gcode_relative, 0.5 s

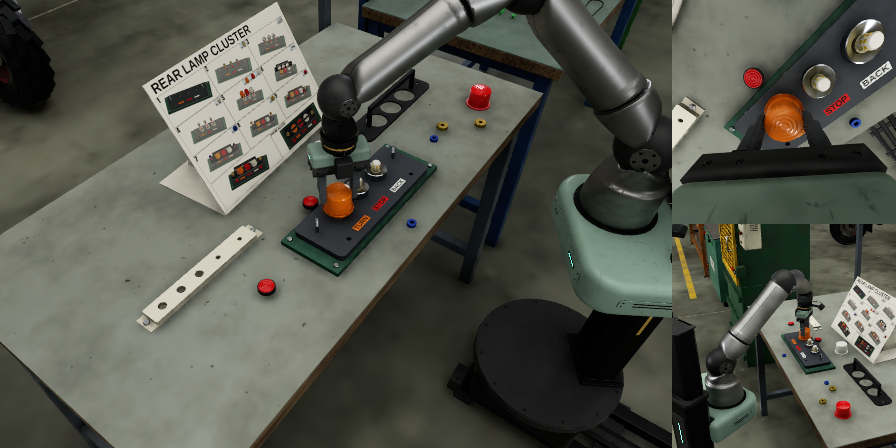R 613 54 75, 0 0 -100, -94 -33 0, 52. Base. Camera 566 834 810, 5 -69 -73, -100 -7 1

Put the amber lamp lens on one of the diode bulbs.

G91 G1 X-0.1 Y-0.2 Z-10.6 A0.0 B0.0 C0.0 S42.4
